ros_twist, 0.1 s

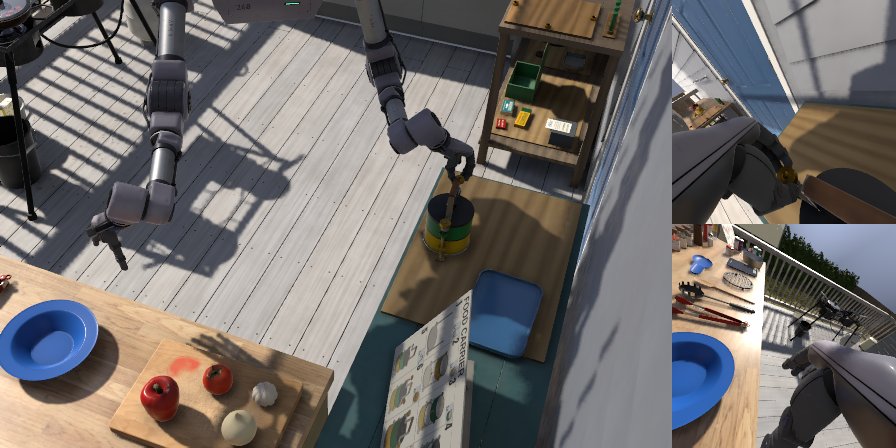R 576 -420 261, 13 -3 -99, -84 -53 -9, 96, tips 15 -12 123, 26 105 124, 5 106 125, -16 106 122, -40 102 103. L 346 472 176, 15 8 -98, 44 -90 0, 20, tips 15 -29 124, 22 -64 125, 5 -65 125, -12 -43 56, -28 -40 51. Base. Camera 1771 -82 1500, -70 10 -71, 14 99 1

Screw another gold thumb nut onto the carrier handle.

right_twist: {linear: {x: 0.000, y: 0.000, z: 0.000}, angular: {x: 0.00, y: 0.00, z: 0.00}}
right_gripper: {position: 0.096}
right_thumb: {thumb_x: 0.000, thumb_y: 0.000, thumb_z: 0.000}
right_index: {index_x: 0.000, index_y: 0.000, index_z: 0.000}
right_middle: {middle_x: 0.000, middle_y: 0.000, middle_z: 0.000}
right_ring: {ring_x: 0.000, ring_y: 0.000, ring_z: 0.000}
right_little: {little_x: 0.000, little_y: 0.000, little_z: 0.000}
left_twist: {linear: {x: -0.002, y: -0.001, z: -0.013}, angular: {x: -0.05, y: 0.12, z: 0.00}}
left_gripper: {position: 0.005}
left_thumb: {thumb_x: 0.000, thumb_y: 0.000, thumb_z: 0.000}
left_index: {index_x: 0.000, index_y: 0.000, index_z: 0.000}
left_middle: {middle_x: 0.000, middle_y: 0.000, middle_z: 0.000}
left_ring: {ring_x: 0.000, ring_y: 0.000, ring_z: 0.000}
left_little: {little_x: 0.000, little_y: 0.000, little_z: 0.000}
cmd_vel: {linear: {x: 0.000, y: 0.000}, angular: {z: 0.00}}
